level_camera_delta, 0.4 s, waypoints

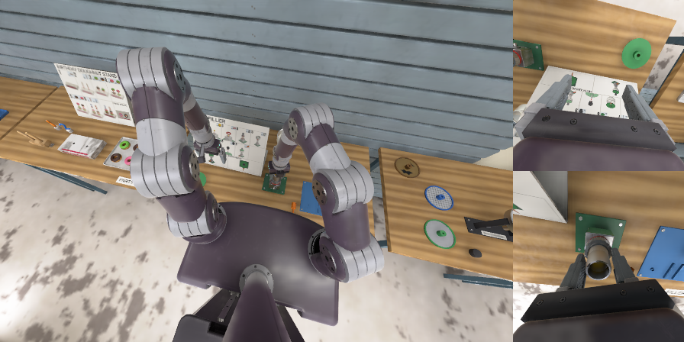R 105 803 372, 0 100 0, 100 0 10, 47. L -196 669 399, 0 100 0, -97 0 23, 94. Base. Camera 1686, 0 90 45, 100 0 0

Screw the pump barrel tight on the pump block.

R500501500500568500481 L500500500 B500500500
